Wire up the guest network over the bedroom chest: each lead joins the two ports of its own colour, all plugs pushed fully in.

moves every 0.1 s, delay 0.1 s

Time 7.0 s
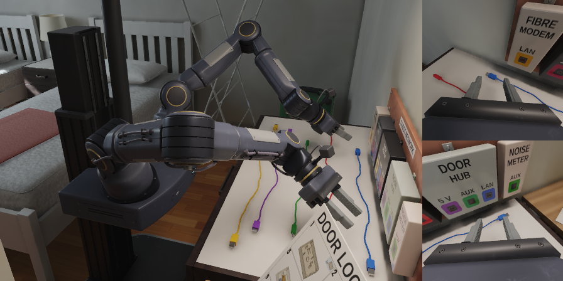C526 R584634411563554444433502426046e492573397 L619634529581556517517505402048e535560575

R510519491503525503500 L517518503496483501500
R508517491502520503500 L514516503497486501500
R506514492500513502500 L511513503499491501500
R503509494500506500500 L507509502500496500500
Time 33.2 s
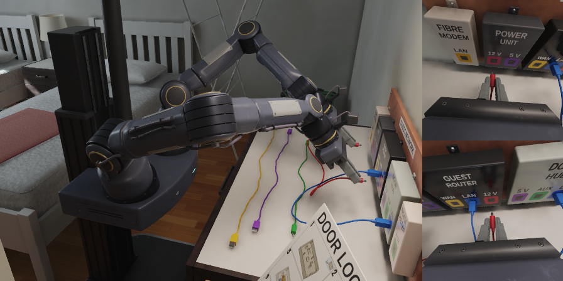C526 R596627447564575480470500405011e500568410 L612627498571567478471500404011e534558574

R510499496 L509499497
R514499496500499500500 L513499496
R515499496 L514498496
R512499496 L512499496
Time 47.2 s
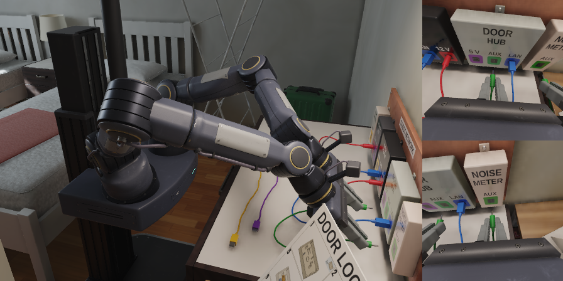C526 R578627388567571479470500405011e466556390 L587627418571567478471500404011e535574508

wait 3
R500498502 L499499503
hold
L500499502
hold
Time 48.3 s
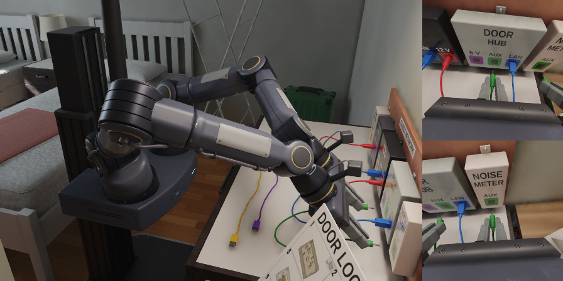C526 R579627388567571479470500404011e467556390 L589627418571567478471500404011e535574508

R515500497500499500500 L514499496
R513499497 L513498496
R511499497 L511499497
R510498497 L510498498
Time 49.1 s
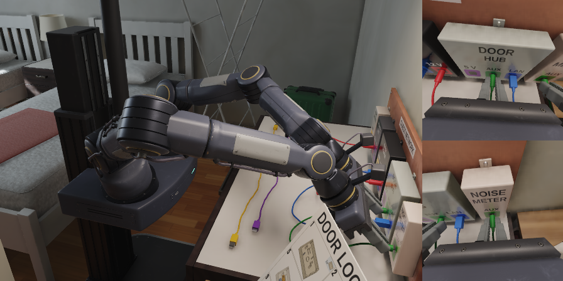C526 R588627385566572480471500404011e474563390 L597627415570568478470500405011e534580503

R505498500 L504498500
R501498501 L501499501
R499499502 L499499502
R498499502 L499499502
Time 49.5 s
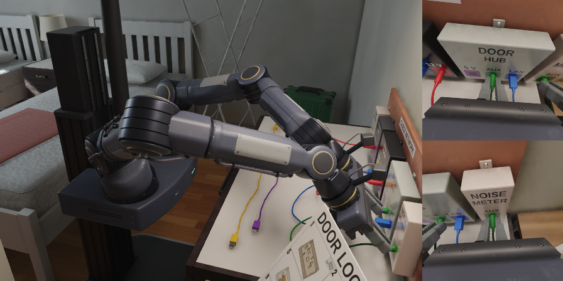C526 R588627385567571479471500404011e474563390 L597627415570568478470500405011e534580503

L499499502
hold
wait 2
R499499502500500500523 L499499502500500500523
hold
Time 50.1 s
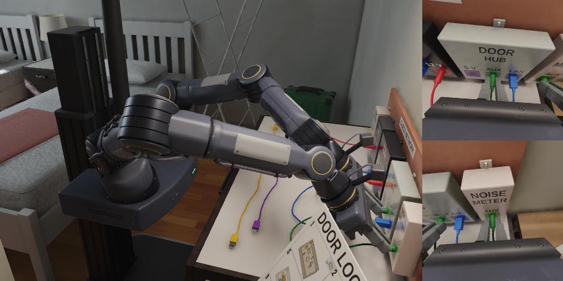C526 R588627385567571479471500404011e474562390 L597627415571567478470500405011e534579503

hold
hold
hold
hold
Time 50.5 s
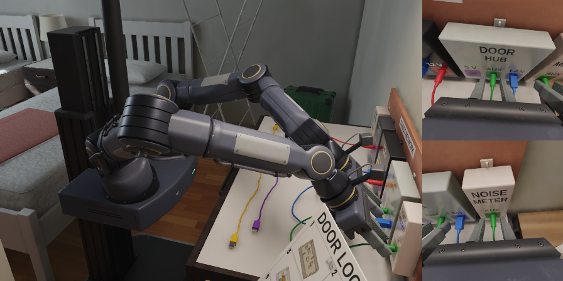C526 R588627385567571479471500404034e474562390 L597627415571567478470500405034e534579504

hold
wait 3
R499497502 L498497502
R496494503 L494491507
R492489505500501500500 L490485514500499500500
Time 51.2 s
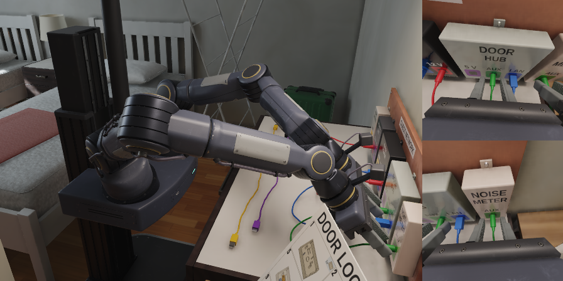C526 R588627385567571479471500404034e474562390 L597626415571567478470500405034e534579504

R487485507500505500500 L486482527500495500500
R483483510500509500500 L483482538500491500500
R480485514500513500500e493480513 L484486548500487500500
R478487517500515500500 L486490553500484500500
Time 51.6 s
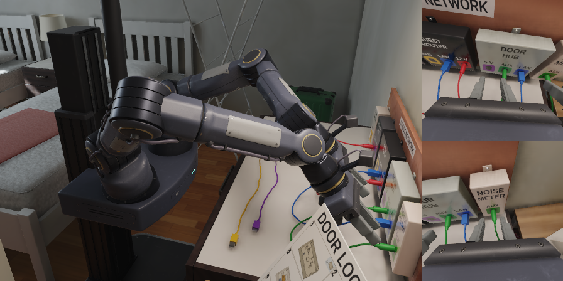C526 R582621388565571473462500407034e470556393 L591619428573567484478500402034e535570512

R477491518500516500500 L488494555500484500500
R477493519501516500500 L489497557500484500500e502484529
R477496521501516500500 L490500558500483501500e502488529
R477498521500516501500 L492502558500483501500
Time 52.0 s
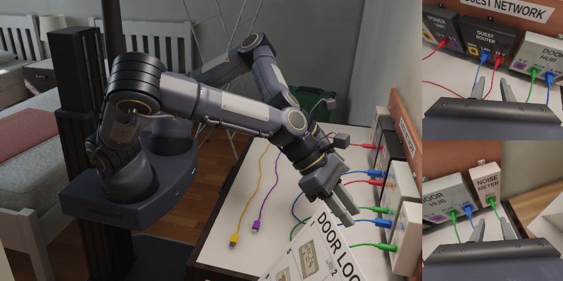C526 R572618396558571460442501418034e468547399 L586618451575567501501500400034e535560525

R477500522500516501500 L492503558500483501500
R478502522501516501500 L493504558500484500500
R478504522501516501500 L494505557501484500500
R479506523500516500500 L494506557501483500500
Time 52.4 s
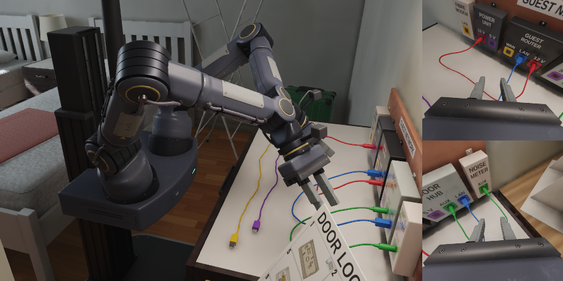C526 R563618405546572448425501434034e470544405 L583619474572567517524499403034e535555537

R479507523500516500500 L495507556500483501500
R479508523501516501500 L495508557500484501500e498495527
R480508522501515501500 L495508555500485500500e498497526
R481510522500516501500 L495509557500484500500
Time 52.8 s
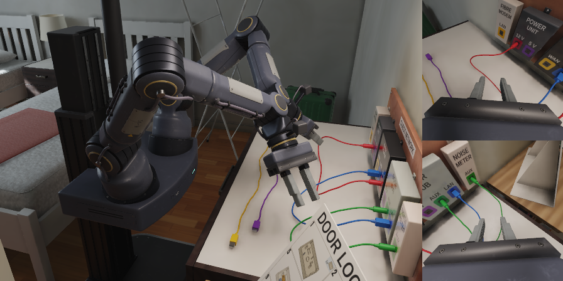C526 R554622414533573440411501454034e476543410 L581622498566567534546500411034e533551548

R481510521500516500500 L496509555500484500500
R481511522501516500500 L497510555500484500500
R481511522501515501500e520509510 L497510554500484500500
R481512522500515501500e521511510 L497510554501484501500
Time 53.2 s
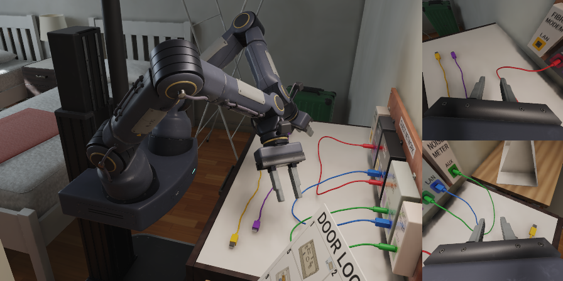C526 R546626423518573434403501475034e484545415 L579627522556567548565499424034e530549559

R482513520500515500500 L497511553501485501500
R481514520501516500500 L497512554500484500500
R482515519501516501500 L497512552500485500500e496503522
R483517517500515501500 L497513551500485500500
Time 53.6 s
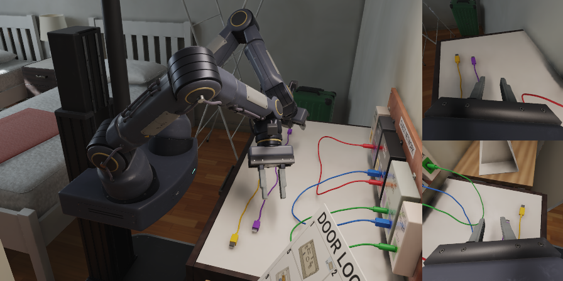C526 R539632432502574432400501498034e492549420 L579632545544567560581500441034e527548568

R484520512500516500500 L498516551500484500500
R486521506501516500500 L499517546500484500500
R489520500501515500500 L499519537500485500500
R493517496501512500500 L500519526500488500500
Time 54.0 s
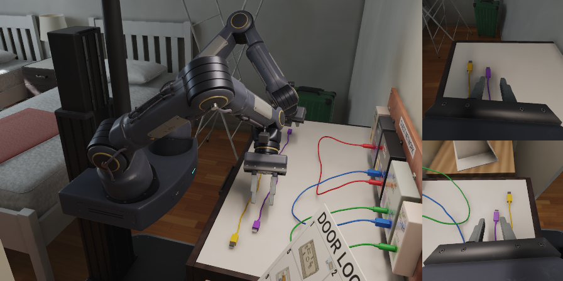C526 R533641437486574434402500521034e499555424 L578639566528567568592500461034e527550576

R496512495501508500500 L501516516501492500500
R498507496 L501510508
L499504503
hold
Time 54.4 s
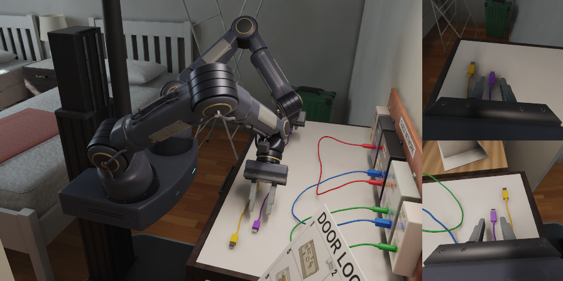C526 R532646435480574436405500530034e501558423 L579645572522567571596500471034e530555577

L499499500
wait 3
R499500499 L499499498
hold
L499499498
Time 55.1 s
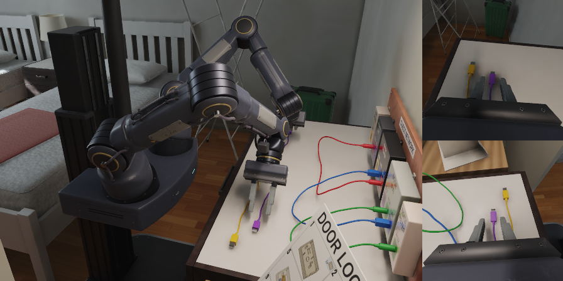C526 R532646435480574436405500530034e501558423 L579645572522567571595500470034e530555577

hold
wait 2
R497503496 L499503503
R495507493 L500506506500501500500
R495511491 L501510508500502500500
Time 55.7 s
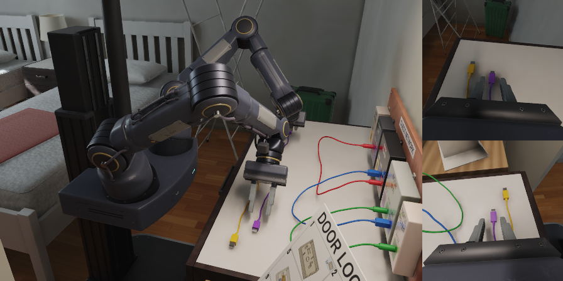C526 R531646434480574436405500530034e501558423 L579646572522567571596500470034e530555577

R495513492 L501512507500502499500
R496511493e503508494 L500511506e504508505
R497507495 L500506504500501500500e503507505
R499503498 L500502501
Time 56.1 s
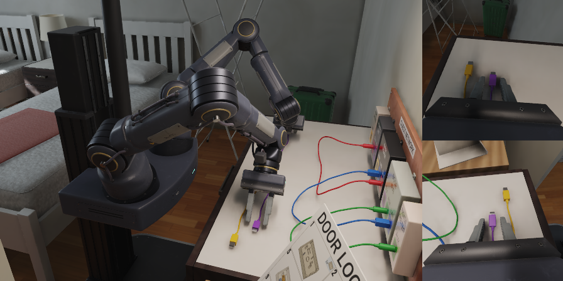C526 R530651431480574436405500530034e501560420 L579651575524567571595500468034e531558579

L500500500
hold
hold
R499500500500500500466 L499499500500500500466
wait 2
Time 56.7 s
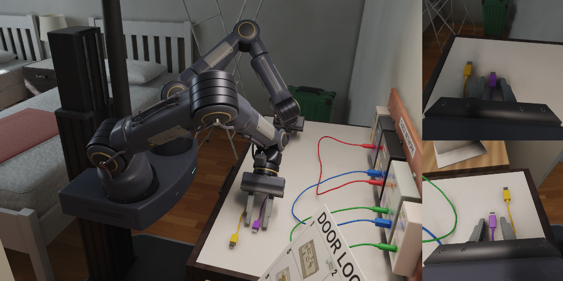C526 R529652430480574436405500530034e502561420 L580652575524567570595500468034e531559580

hold
hold
hold
hold
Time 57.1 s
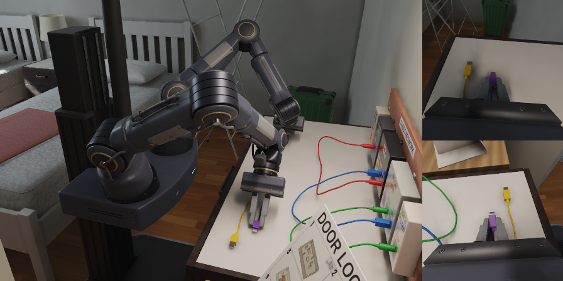C526 R530652430480574436405500530014e502561420 L580652575524567570595500468015e531558580

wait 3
R500497499500499500500 L500495498500501500500
R502493499500496500500 L502490497500504500500
R505487499500490500500 L505482493500510500500
R508483499500485500500 L508476490500515499500
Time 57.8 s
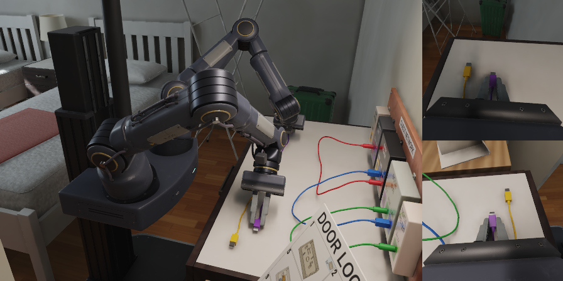C526 R530650430482574435403500526014e501560420 L580649575527567569593501464014e530557580

R512479499500482500500 L511471485500517499500
R515476498500481500500 L514469480500518500500
R517475498500481500500 L515469474500519500500
R520475499500480499500 L516470470500520500500
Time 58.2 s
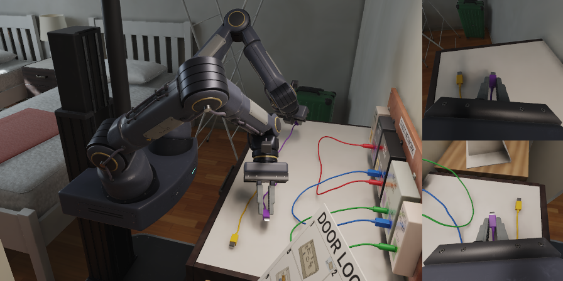C526 R536641430499574433400499500014e496554420 L586637568543567560581500441014e523549580

R521476499500480499500 L515473468500519500500
R522477499500481500500 L514476466500519500500
R523478499500481500500e487494492 L513479463500519499500
R523480499500481499500 L511482462500518499500
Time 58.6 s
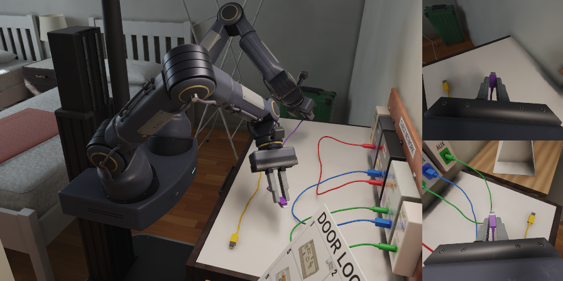C526 R546631430519574436404499472014e490548418 L592626553558567546561500421014e518544578

R524481499500481499500 L510484460500519500500
R525481500500481500500 L509485458499519500500e502500498
R527483500500480500500 L508488457499519500500e505503498
R528485501500480499500 L506491457500519500500
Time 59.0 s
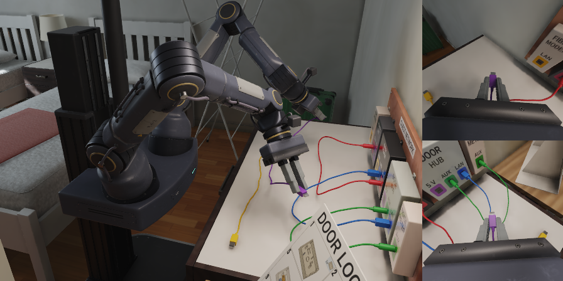C526 R557623429536574444416499446014e484546415 L597620536569567528537500407014e518543577

R528487501500481499500 L505493457500519500500
R528488501500481500500 L505494456500519500500
R529491501500481500500 L505495456500519500500
R530494502500481499500 L504496456499519499500
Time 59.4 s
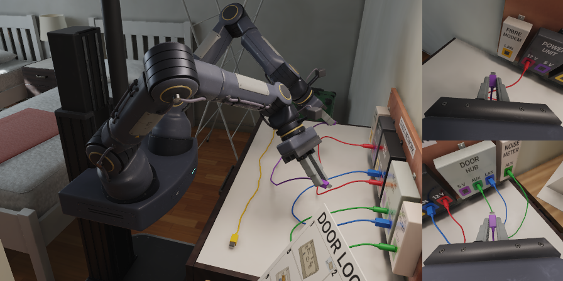C526 R569618430550574456435499424014e482546412 L600618518573567508510501401014e521544575

R530498502500480499500 L504499456499519499500
R530502501500480500500 L505501456500519500500
R526508500501483500500 L506506459500517500500e519517492
R523514499501485500500 L508510463499515500500
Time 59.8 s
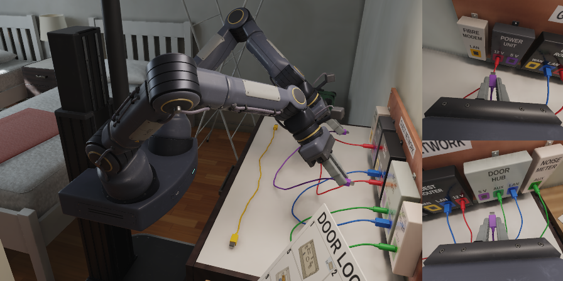C526 R582619430561574472459499409014e483550408 L602618499573567487483500402014e526548571

R518516499500490499500 L510515471499510500500
R514515498500495499500 L510516479500505500500
R509512498 L509515488
R505508499 L507511495
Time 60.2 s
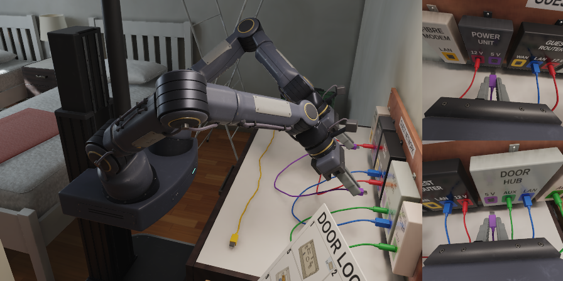C526 R590625430564574480470500405014e487556405 L607624487571567478471500404014e534555567

R502503500 L503506498
R500501500 L501501500
L500500500
hold
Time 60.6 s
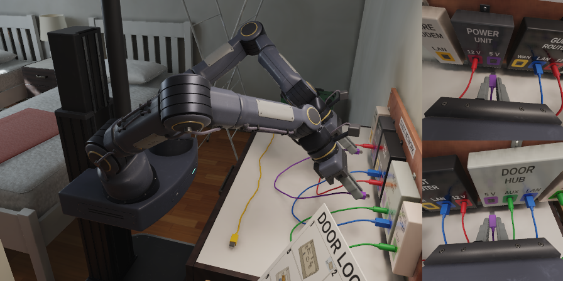C526 R591627429564574480470500405014e489558405 L609627486571567478471500404014e536558565

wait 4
L499499501
hold
L499499501
hold
hold
R505499499 L504499499500501500500
R510499497500499500500 L509499497
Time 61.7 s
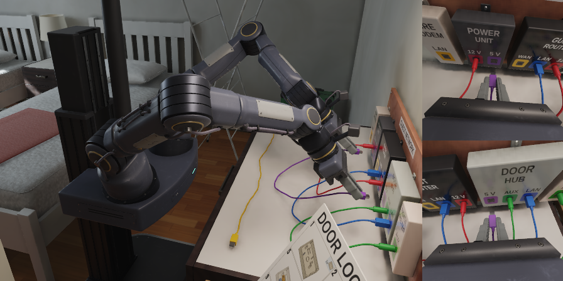C526 R591627429564574480470500405014e488558405 L609627487571567478471500404014e536558565

R513500496 L513500496
R514500496 L514499496
R513499497 L513499496
R511499497 L511499497500501499500
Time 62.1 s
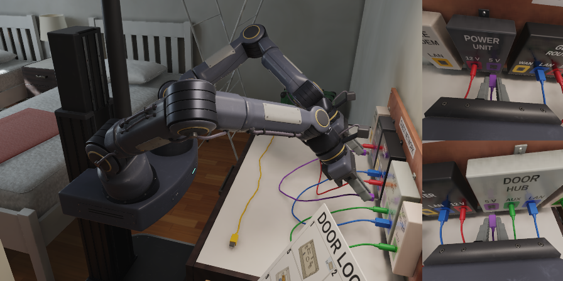C526 R596627428564574481471500404014e492561405 L614627485570568478470500405014e538560563

R510499496 L510498497
R509498496 L509498497
R509498497 L509498497
R509498497 L508498498
